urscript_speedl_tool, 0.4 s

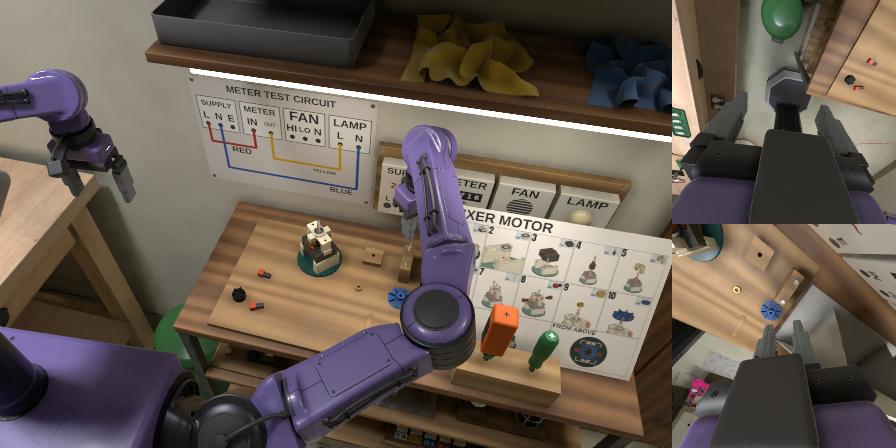R 164 756 666, 0 100 0, 87 0 50, 25. L -438 653 670, 0 100 0, 99 0 -16, 94. Base. Camera 947, 0 74 67, 100 0 0

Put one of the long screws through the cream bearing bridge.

speedl(in_tool([0.001, -0.001, 0.146, 0.00, 0.00, 0.01]), a=5) # right
rq_move(188) # right
speedl(in_tool([0.000, 0.000, 0.000, 0.00, 0.00, 0.00]), a=5) # left
rq_move(0) # left
set_base([0.000, 0.000, 0.000])
